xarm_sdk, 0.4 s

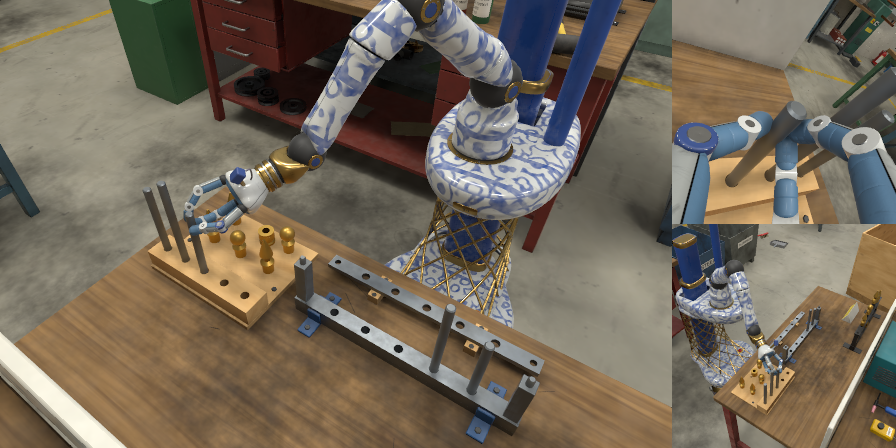R 681 -347 169, 83 -46 -30, -48 -87 1, 11, tips 0 -19 147, 8 8 144, -7 7 144. Base. Camera 1081 213 777, -61 -38 -69, -53 85 0
arm.set_servo_cartesian([680.6, -346.8, 169.3, 178.2, -72.4, -27.3])
arm.set_gripper_position(64)
arm.move_thumb(0.0, -18.7, 146.9)
arm.move_index(8.5, 7.7, 143.7)
arm.move_middle(-7.4, 6.6, 143.9)
base.move(0.0, 0.0, 0.0)

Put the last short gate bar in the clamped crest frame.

arm.set_servo_cartesian([678.3, -303.9, 216.0, 178.9, -72.3, -24.4])
arm.set_gripper_position(0)
arm.move_thumb(0.0, -2.3, 138.7)
arm.move_index(7.2, -4.1, 139.7)
arm.move_middle(-5.3, -5.5, 139.9)
base.move(0.0, -0.1, 0.0)
